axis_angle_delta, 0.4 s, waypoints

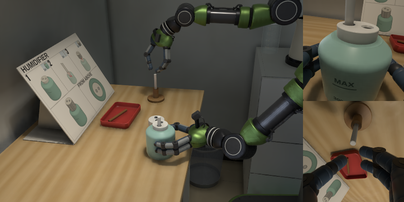R 540 -247 146, 26 20 -95, -88 45 -14, 18, tips 0 -18 145, 12 17 146, -12 17 146. L 508 123 55, 99 -4 -10, -4 -100 0, 82, tips 0 51 145, 12 -49 146, -12 -49 146. Base. Camera 475 941 589, 6 -89 -44, -100 -5 -4

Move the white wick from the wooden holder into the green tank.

right position: -0.4 -2.2 -0.1; rotation: 0.50 0.12 -0.86 6.5; gripper: 1.8; thumb: 0.0 0.0 0.0; index: 0.0 -0.1 0.0; middle: 0.0 0.0 0.0
left position: 0.0 0.0 0.0; gripper: 6.7; thumb: 0.0 -2.7 -0.2; index: 0.0 2.1 -0.3; middle: 0.0 2.1 -0.3
base: 0.0 0.0 0.0
